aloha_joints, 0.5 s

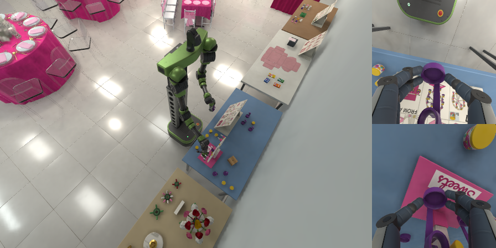R joints 17 9 73 -25 -50 -122, 553 -381 68, 13 12 -98, -48 87 5, 40, tips 0 -28 145, 12 29 146, -12 29 146. L joints -40 -23 113 -37 -109 -43, 306 145 127, 27 1 -96, -13 99 -3, 40, tips 0 29 145, 12 -29 146, -12 -29 147. Torso joints 721. Base. Camera 634 -890 1746, -26 37 -89, 80 60 2
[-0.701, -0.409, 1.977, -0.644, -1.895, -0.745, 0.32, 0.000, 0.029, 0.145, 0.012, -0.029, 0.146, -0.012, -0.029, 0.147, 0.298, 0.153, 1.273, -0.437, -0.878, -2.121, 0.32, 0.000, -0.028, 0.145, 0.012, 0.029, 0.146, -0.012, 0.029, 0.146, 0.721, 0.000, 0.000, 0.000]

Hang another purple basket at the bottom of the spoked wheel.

[-0.701, -0.409, 1.977, -0.644, -1.895, -0.744, 0.20, 0.000, 0.020, 0.143, 0.012, -0.022, 0.145, -0.012, -0.019, 0.145, 0.280, 0.196, 1.208, -0.467, -0.854, -2.077, 0.20, 0.000, -0.019, 0.143, 0.012, 0.021, 0.145, -0.012, 0.021, 0.144, 0.721, 0.000, 0.000, 0.000]
